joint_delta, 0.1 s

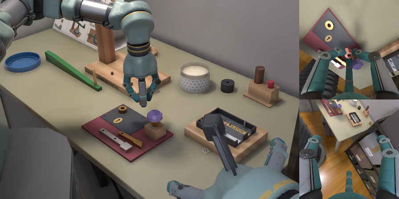R joints 61 46 -31 126 -113 98 -118, 429 -105 1062, 19 74 -65, 95 -30 -6, 142, tips 0 -82 147, 71 41 147, -71 41 147. L joints 48 85 -59 109 -128 97 22, 367 498 830, 2 2 -100, 89 45 3, 16, tips 0 16 146, 14 -8 146, -15 -8 146. Torso joints 316. Base. Camera 285 -449 1448, 9 83 -55, 99 -13 -4

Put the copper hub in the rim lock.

L587449448459471555216485t500490495i488507493m513507493 B500500500
